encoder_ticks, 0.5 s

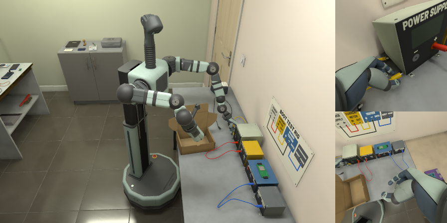R joints 150 50 30 87 54 -52 -18, 483 -299 384, -37 65 -67, 81 -13 -57, 13, tips 12 22 104, 12 59 105, 5 36 62, -8 34 56. L joints 93 23 18 80 -9 24 5, 597 209 13, 18 -46 -87, -92 -40 2, 8, tips 13 -25 104, 13 -54 106, 5 -37 62, -8 -34 55. Torso joints 807. Base. Camera 755 -1104 1150, -37 70 -60, 89 46 -1
3758,2615,2393,3037,2659,1462,1844,13,12,22,104,12,59,105,5,36,62,-8,34,56,3102,2310,2249,2959,1948,2326,2101,8,13,-25,104,13,-54,106,5,-37,62,-8,-34,55,807,0,0,2048

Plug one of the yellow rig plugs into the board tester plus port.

3757,2614,2393,3036,2659,1461,1843,13,12,21,104,12,58,105,5,37,62,-8,34,56,3099,2309,2249,2957,1947,2327,2101,0,13,-31,104,14,-44,104,5,-37,62,-8,-34,54,807,0,0,2048
